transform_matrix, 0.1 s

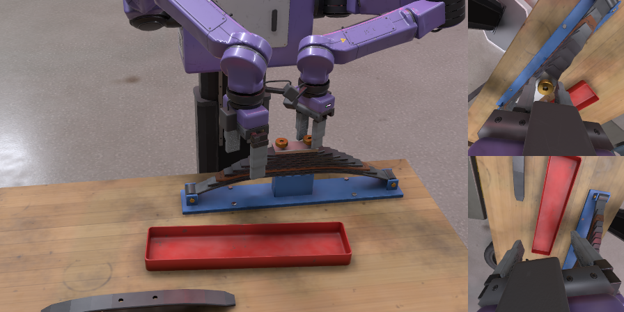R 578 -106 263, 0 0 -100, -96 -27 0, 94. L 377 93 166, 0 0 -100, 88 47 0, 39. Base. Camera 1518 -311 894, -82 16 -55, 19 98 0
right matrix: 0.268 -0.963 -0.001 0.578 -0.963 -0.268 0.002 -0.106 -0.002 0.000 -1.000 0.263; gripper: 0.094
left matrix: -0.468 0.884 0.003 0.377 0.884 0.468 0.003 0.093 0.001 0.004 -1.000 0.166; gripper: 0.039
base: 0.000 0.000 0.000

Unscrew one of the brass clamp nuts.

right matrix: 0.269 -0.963 -0.001 0.578 -0.963 -0.269 0.002 -0.106 -0.002 0.000 -1.000 0.263
left matrix: -0.466 0.885 0.003 0.376 0.885 0.466 0.003 0.093 0.001 0.004 -1.000 0.166; gripper: 0.000
